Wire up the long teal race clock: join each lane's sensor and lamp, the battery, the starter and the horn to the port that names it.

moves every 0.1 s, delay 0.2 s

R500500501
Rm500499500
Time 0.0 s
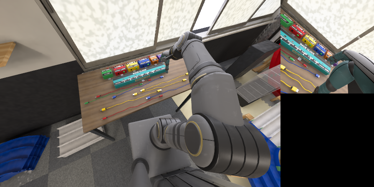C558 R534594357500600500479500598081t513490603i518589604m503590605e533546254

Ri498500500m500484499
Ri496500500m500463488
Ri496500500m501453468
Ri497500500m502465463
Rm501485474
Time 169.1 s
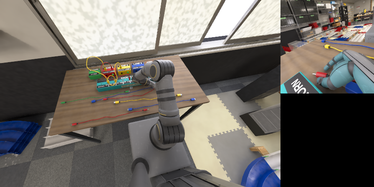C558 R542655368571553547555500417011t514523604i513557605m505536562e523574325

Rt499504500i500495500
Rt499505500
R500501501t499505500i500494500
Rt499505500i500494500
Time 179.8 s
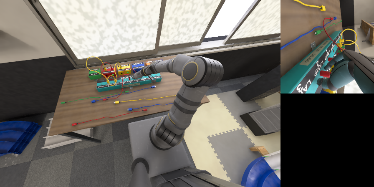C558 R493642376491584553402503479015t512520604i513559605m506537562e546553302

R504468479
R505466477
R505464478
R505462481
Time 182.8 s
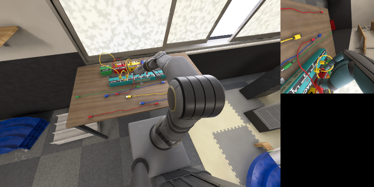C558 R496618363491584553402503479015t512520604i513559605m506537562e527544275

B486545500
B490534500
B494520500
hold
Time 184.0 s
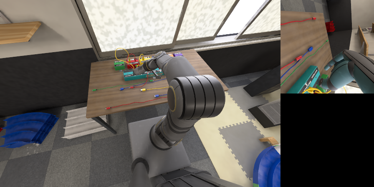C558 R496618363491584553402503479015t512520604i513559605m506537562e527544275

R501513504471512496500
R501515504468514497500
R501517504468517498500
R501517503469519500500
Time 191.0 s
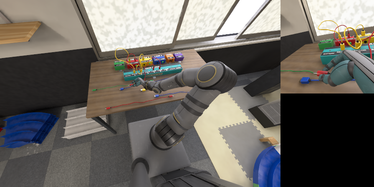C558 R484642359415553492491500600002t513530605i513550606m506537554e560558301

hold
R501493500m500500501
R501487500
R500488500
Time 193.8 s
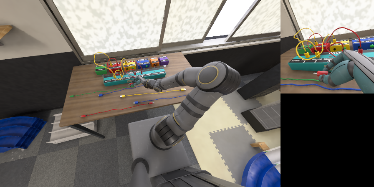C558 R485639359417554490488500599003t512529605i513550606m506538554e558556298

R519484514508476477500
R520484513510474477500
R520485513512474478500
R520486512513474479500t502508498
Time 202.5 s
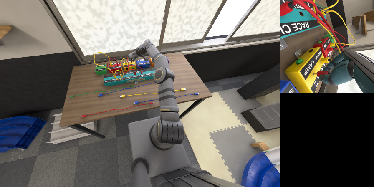C558 R481637422483589543403492479002t512529605i513550606m506538554e531594334

hold
R500501500t502510497i502489497
Rt502512496i502488496
Rt502513496i502487495
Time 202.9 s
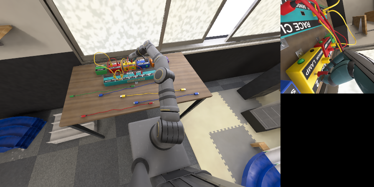C558 R481638422483589543403492479002t512529605i513550606m506538554e531594334

R501502500t502515495i502485494m500500499
R501503500t503516495i503484494
R501505500
R501506500t503515495
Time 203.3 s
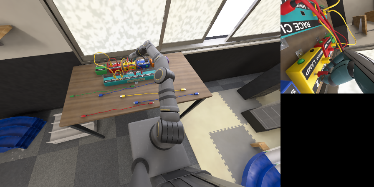C558 R481638422483589543403492479002t511530605i513550606m506538553e531594334

R501506500i502485495
hold
hold
R501503501
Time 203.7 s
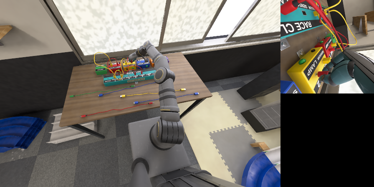C558 R481640422483589543403492479001t510530605i514550606m506538553e532594334

hold
hold
hold
R501507501t505522491i504478490m500500501
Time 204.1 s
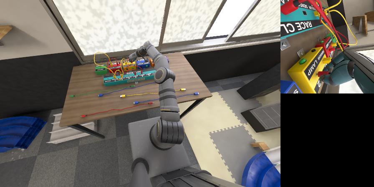C558 R481640422483589543403491479001t510530605i513550606m506538553e532594335

R502512501t506531485i506469483
R503516501t506531484
R503518501i506469482
R503516502m500500499
hold
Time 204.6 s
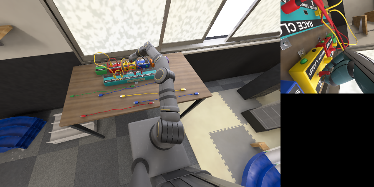C558 R481641423483588543403491479000t506532604i514549606m506538553e532595335

R502512503
hold
hold
hold
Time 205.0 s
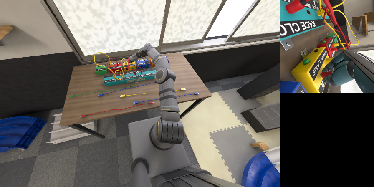C558 R481642423482588543403491479000t502534602i514548605m506538553e532595335

hold
hold
hold
hold
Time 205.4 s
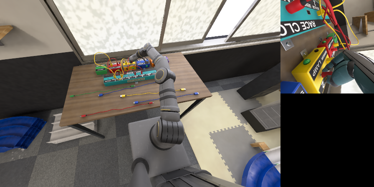C558 R481642423482588543403491479000t501534602i514548605m506538553e532595335

hold
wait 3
R502505502t514527487i505472484
R501500500500500500500t513516494i503482491m500499502
R501497501502500499500t511499500i500498498m500499506
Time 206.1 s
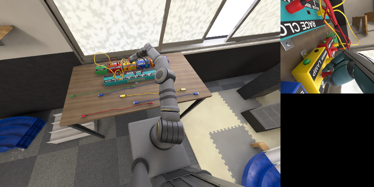C558 R481642423482588543403491479000t501534602i514548605m506538553e532595335

R500494501505501498500t510490502i499508500m500498507
R500492501507501496500t511490502i499509501m499500507
R499490501507501496500t508491501i499508501
R499492500505501497500t503496500i500504500m500500503
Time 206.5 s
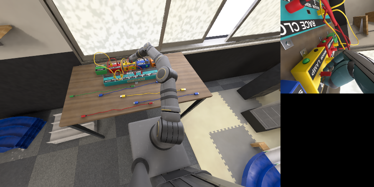C558 R481641422483587546402492479005t509527604i513552605m506536559e534592334

Rt500499500i500501500m500501503
Ri500499500
Rt499501500
hold
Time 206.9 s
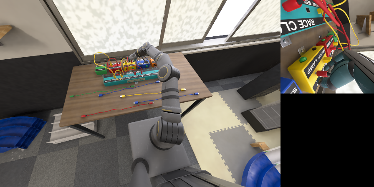C558 R481639422487585551402497480014t514521604i513558606m505536563e535588332

hold
Rm500500499
hold
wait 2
R500495500
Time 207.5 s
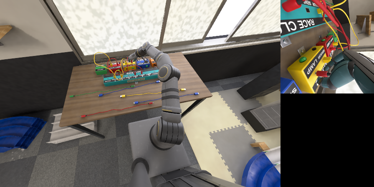C558 R481639422487585551402497480013t513522604i513557606m505537563e535587332

R500491500
R500488500
R500488500500499500500
R500491500
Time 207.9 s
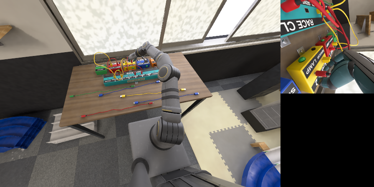C558 R481638422487585551402497480013t513522604i513557606m505537563e535587332

hold
hold
Rt500502500i500496500
Rt499505500i500494500
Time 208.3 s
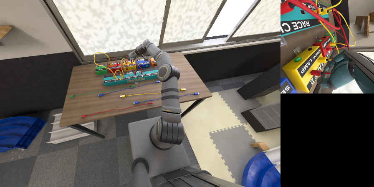C558 R481635422486585551402497479013t513522604i513557606m505537563e535587332

Ri500494500
Rt500504500i501494500
Rt500504500i501494500
Rt500504500i501494500
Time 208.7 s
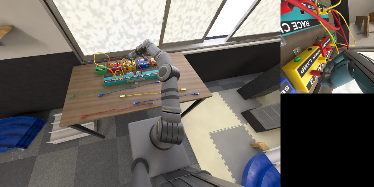C558 R481635422486585551402497479006t513526604i513552606m505537563e534587332

Rt500504500i500498499
Rt500505500
Rt500505500
R501502500t500502499i501494499
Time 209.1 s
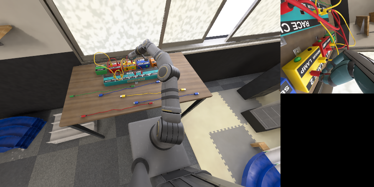C558 R481635422486585551402497479000t513530605i514547606m505537563e535587332

R501504500t501507497i502489497m500500498
R501507500t502512495i503483494m500500497
R501508500t502513495i503484494
R501510500m500500497
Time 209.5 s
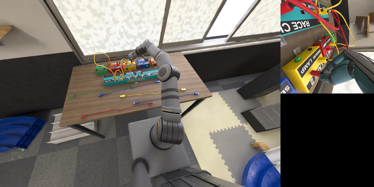C558 R481635422486585551402497479000t512532604i514546606m505537562e535587332

R501512501
R500510501t502507498i494497498m500500497
R498510500t503501500i495502501
R498510501m500500498
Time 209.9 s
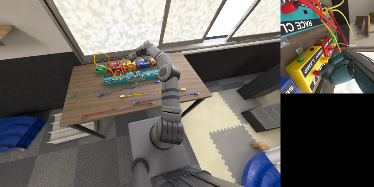C558 R481637422486585551402497479000t511537602i520536603m505537558e535587332

Ri499501500
Rt506504500i500499499
Ri500499500m500500501
R497501500500500500500t506508499
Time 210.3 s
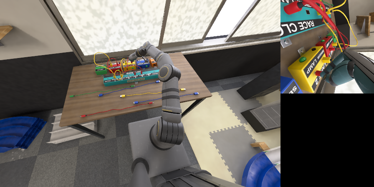C558 R482638422486585551402497479000t507535602i515535603m505537556e535587333

Rt506509498i500499500m501500500
Rt507511497i501497498m500500499
Rt507512497i501496498m500500498
Rt506513496i500495497
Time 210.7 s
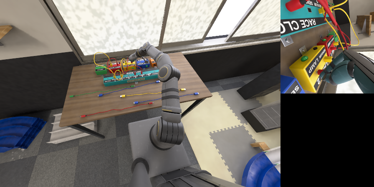C558 R482639422487585551402497480000t507535603i516534602m505537557e535588332

Rt506514495i500494497m500501498
R498500499
R499496498t506508497i500499499m500500501
R501491496t506496500i498513503m500499505
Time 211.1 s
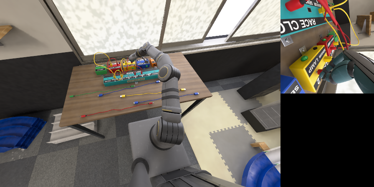C558 R482639422487585551402497480000t508536604i517533602m506537555e535588332

R502487494t506487501i497522504m500499507
R502485493t505487501i497522503m500499507
R501485494i497520503
R501488495i497516502m500500502
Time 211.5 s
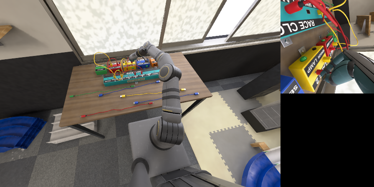C558 R482637421487585551402497480000t508533603i516538602m505537558e536586331

R502491497i499505501
R501495498i500500501
R500498499i500498500m499501501
hold
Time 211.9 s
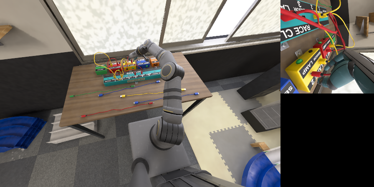C558 R483633420487585551402497479013t513522604i512559605m506536563e538582330

hold
Rm500501500
hold
hold
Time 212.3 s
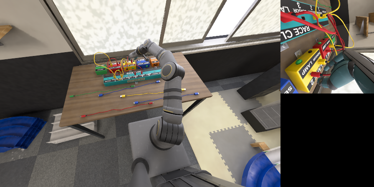C558 R483633420487585551402497479013t513522604i513557605m505537563e538582330

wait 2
R501500500m500500499
R500501501
R500503502m500499500
R498506502
R498508503
R498508503
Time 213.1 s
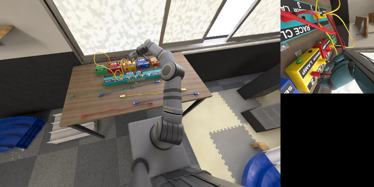C558 R483633420487585551402497479013t513522604i513557605m505537562e538583330

R498508504
R498508504
R498508503
R498507503
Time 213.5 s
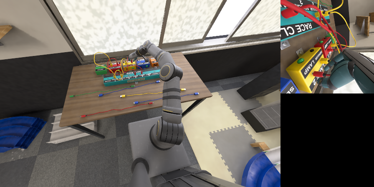C558 R482636421487585551402497479012t513522604i513557605m505536563e537585331

R498506502
hold
R500501501
hold
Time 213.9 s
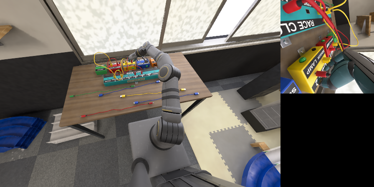C558 R481639422487585551402497479012t513522604i513557605m505536563e535587332

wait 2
R500499500
R500499500500501500500t500502500i500497500
Rt500504500i500495500
R500499500t500504500i500495500
Rt500504500i501494500
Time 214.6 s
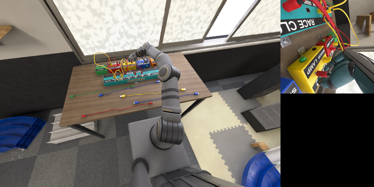C558 R481639422487585551402497480011t513523604i513556605m505536563e535588332

Rt500504500i501494500
Rt500504500i501494500
Rt500502500i500500499
Rt500506499i501492498m500500499
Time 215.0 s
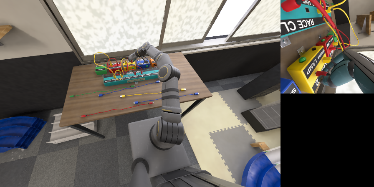C558 R481639422487585551402497480004t513527604i513550606m505536563e535587332

Rt501511496i502486495m500500497
Rt501515495i503482494
Rm500500497
Rm500500497
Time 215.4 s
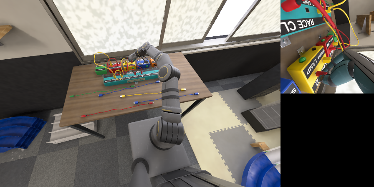C558 R481639422487585551402497480002t513529604i513549606m505536561e535587332

hold
Rt501515495i501483493m500500497
hold
hold
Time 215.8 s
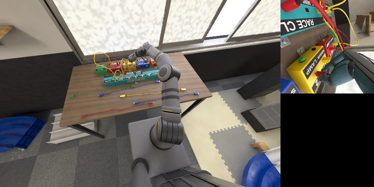C558 R481639422487585551402497480001t513529604i515548606m505536557e535587332

R501504500t503523491i504476489m500500498
R502508501t504530486i506470483
R503512501t504530485i506469482m500501498
R503514501
